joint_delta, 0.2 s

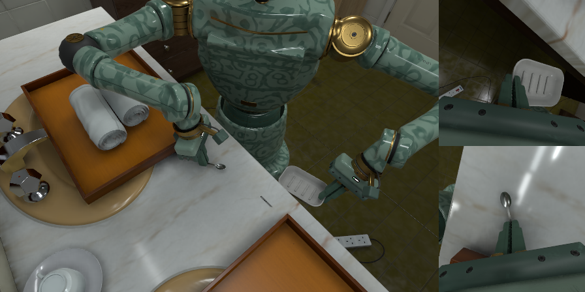R joints 117 32 -92 111 -111 93 -37, 512 -64 814, 1 21 -98, 100 -4 0, 3. L joints 68 78 -54 126 -113 70 6, 504 269 756, 27 -42 -86, -36 -88 32, 3. Torso joints 118. Camera 886 72 1437, -56 -14 -82, -25 97 1

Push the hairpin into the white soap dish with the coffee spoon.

R519489507486512516479497 L511475499486487518502497
